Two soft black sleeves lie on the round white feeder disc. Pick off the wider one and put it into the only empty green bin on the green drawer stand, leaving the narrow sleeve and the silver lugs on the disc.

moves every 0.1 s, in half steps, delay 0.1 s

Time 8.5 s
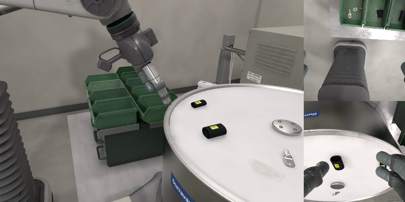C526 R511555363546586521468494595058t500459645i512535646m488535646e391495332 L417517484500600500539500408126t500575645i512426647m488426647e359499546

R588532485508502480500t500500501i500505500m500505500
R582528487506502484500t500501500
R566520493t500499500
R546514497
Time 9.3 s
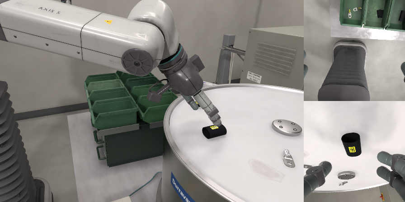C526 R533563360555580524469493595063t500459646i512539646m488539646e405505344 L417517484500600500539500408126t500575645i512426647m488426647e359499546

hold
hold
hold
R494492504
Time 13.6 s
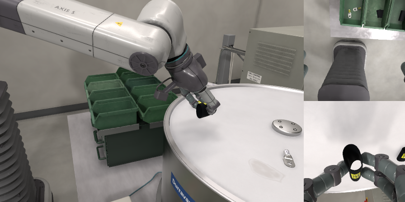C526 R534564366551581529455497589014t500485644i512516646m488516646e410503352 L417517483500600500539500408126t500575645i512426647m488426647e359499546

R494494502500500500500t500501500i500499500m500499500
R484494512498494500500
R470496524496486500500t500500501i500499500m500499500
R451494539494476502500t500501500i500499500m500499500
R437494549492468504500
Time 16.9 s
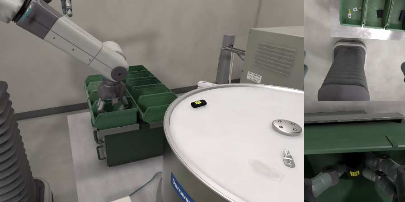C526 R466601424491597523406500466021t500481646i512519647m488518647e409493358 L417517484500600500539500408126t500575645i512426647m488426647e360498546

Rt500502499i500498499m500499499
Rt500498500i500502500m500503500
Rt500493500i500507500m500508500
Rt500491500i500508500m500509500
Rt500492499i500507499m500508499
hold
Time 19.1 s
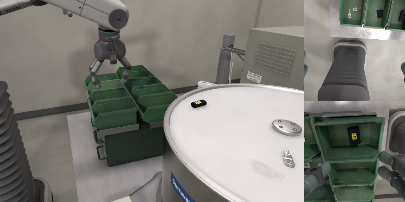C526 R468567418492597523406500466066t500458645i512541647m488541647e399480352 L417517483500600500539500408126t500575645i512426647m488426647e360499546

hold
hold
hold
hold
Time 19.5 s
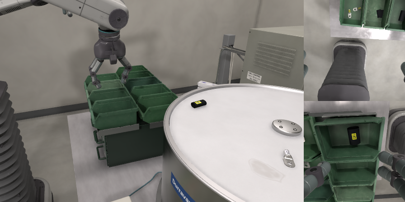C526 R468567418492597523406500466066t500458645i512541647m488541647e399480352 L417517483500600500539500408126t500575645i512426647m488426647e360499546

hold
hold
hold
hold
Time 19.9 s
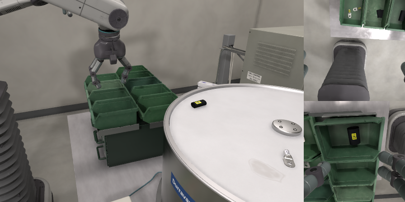C526 R468567418492597523406500466066t500458645i512541647m488541647e399480352 L417517483500600500539500408126t500575645i512426647m488426647e360499546

done
